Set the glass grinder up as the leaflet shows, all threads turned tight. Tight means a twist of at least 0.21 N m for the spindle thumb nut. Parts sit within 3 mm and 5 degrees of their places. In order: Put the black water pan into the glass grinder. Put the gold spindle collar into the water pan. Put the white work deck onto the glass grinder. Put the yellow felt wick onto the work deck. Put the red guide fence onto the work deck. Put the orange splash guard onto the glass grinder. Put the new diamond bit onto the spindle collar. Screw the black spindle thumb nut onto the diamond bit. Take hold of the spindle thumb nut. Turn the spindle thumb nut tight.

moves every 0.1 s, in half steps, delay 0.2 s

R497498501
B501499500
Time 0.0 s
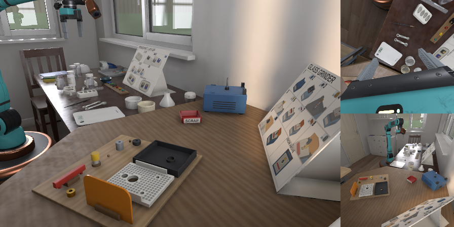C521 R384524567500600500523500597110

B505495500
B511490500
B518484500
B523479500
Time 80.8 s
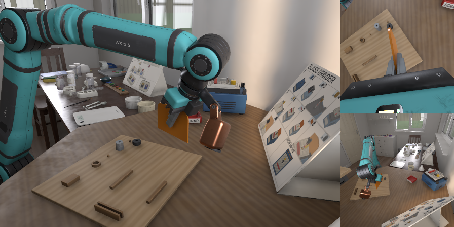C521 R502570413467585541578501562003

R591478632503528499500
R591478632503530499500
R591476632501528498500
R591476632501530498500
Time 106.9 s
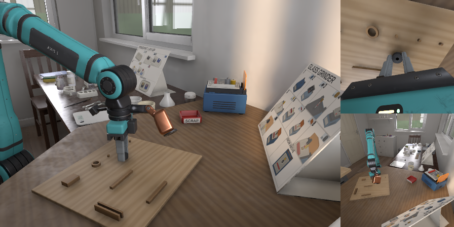C521 R465600415500600500511500599026

R547418557500502500500
R569422582500504500500
R587434602500506500500
R596446612500506500500
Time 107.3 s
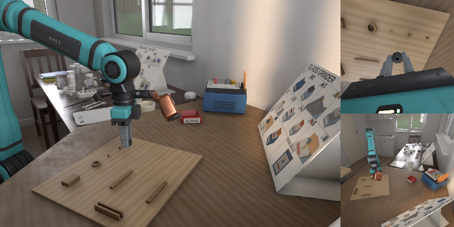C521 R469589419500600500511500599026

R599454619503506499500
R601458619503506499500
R601458619503506499500
R601458619501506498500
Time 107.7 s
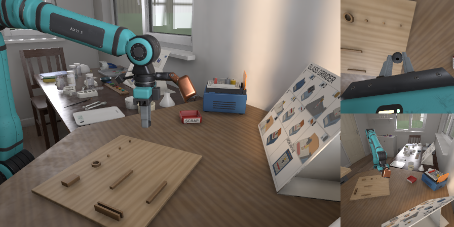C521 R483581436499600499515501599026

R601458619500506500500
R601460619500506500500
R601460619502506501500
R601460619503506499500
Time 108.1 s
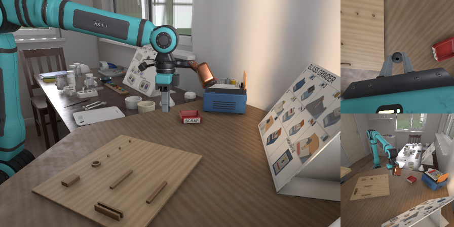C521 R499575454500600499518501598026

R601460619503506499500
R601460619501506498500
R599460619501506498500
R602460617501506498500
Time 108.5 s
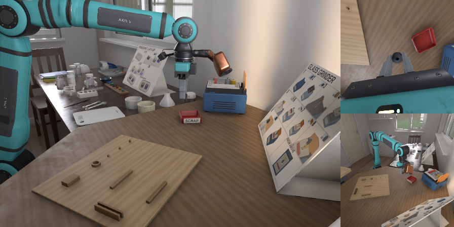C521 R515569472499600500521500598026

R600458617500508500500
R600458617
R600460617502506501500
R600460617503506499500
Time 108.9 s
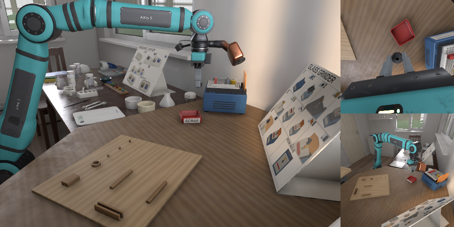C521 R530563489500600499524501597026

R600460617503506499500
R600460617501506498500
R597464615500506500500
R594472610500506500500
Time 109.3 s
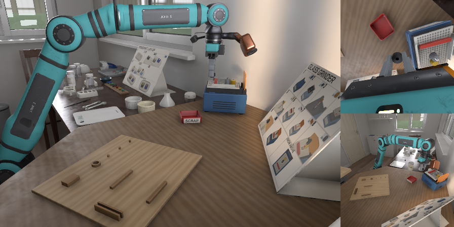C521 R546557507500600500527500596026

R589488603502506501500
R580504593502506501500
R560520569
R538530544
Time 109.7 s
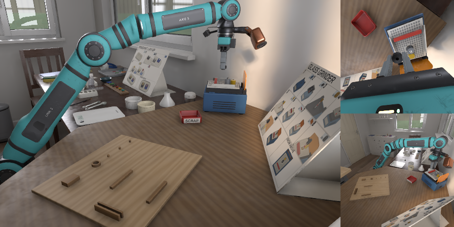C521 R561553524500600500530500595026

R517524520
hold
R501504503
hold
